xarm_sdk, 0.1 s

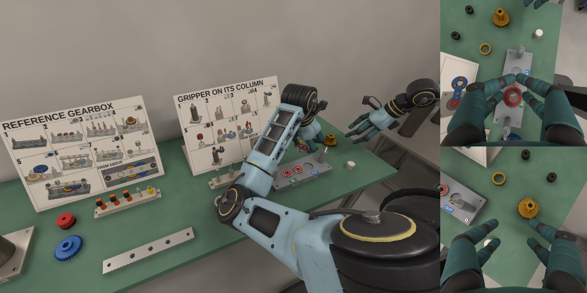R 448 -285 109, 41 26 -88, 54 -84 0, 46, tips 19 -32 131, 19 31 131, -19 31 131, -19 -31 131. L 442 -47 148, 8 -47 -88, -99 -17 0, 0, tips 19 10 127, 19 -4 125, -19 -24 131, -19 22 131. Base. Camera 71 406 588, 70 -27 -66, -38 -93 -3
right.set_servo_cartesian([448.2, -285.1, 108.8, 179.7, -28.7, 32.9])
right.set_gripper_position(354)
right.move_thumb(18.6, -31.5, 130.8)
right.move_index(18.6, 31.2, 131.0)
right.move_middle(-18.6, 31.3, 130.8)
right.move_ring(-18.6, -31.3, 130.9)
left.set_servo_cartesian([442.3, -47.5, 147.6, 179.7, -28.3, -80.0])
left.set_gripper_position(0)
left.move_thumb(18.6, 10.3, 126.6)
left.move_index(18.6, -3.7, 124.6)
left.move_middle(-18.6, -24.5, 130.7)
left.move_ring(-18.6, 22.3, 130.6)
base.move(0.0, 0.0, 0.0)

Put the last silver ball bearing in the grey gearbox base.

right.set_servo_cartesian([448.4, -285.1, 109.0, 179.7, -28.8, 33.0])
right.set_gripper_position(353)
right.move_thumb(18.6, -31.1, 130.9)
right.move_index(18.6, 31.4, 131.0)
right.move_middle(-18.6, 31.6, 130.8)
right.move_ring(-18.6, -31.6, 130.9)
left.set_servo_cartesian([438.1, -101.2, 111.9, 180.0, -28.6, -89.6])
left.set_gripper_position(2)
left.move_thumb(18.6, 9.2, 126.1)
left.move_index(18.6, -2.6, 124.1)
left.move_middle(-18.6, -1.9, 122.5)
left.move_ring(-18.6, 2.1, 122.6)
base.move(0.1, 0.2, 0.0)
